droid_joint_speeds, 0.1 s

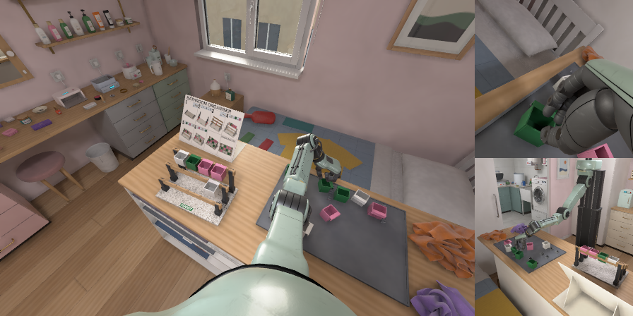R joints 3 48 45 -41 -84 79, 791 -177 100, 1 -9 -100, 16 -98 9, 14, tips 19 40 149, 30 73 150, 8 73 150, -13 49 80. Torso joints 714. Base. Camera 105 29 845, 64 24 -73, 35 -94 0

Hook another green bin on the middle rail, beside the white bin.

[0.00, 0.02, -0.19, -0.01, 0.13, 0.11, 0.88, 0.000, 0.000, 0.000, 0.000, 0.000, 0.000, 0.000, 0.000, 0.000, 0.000, 0.000, 0.000, -0.001, 0.000, 0.000, 0.00]
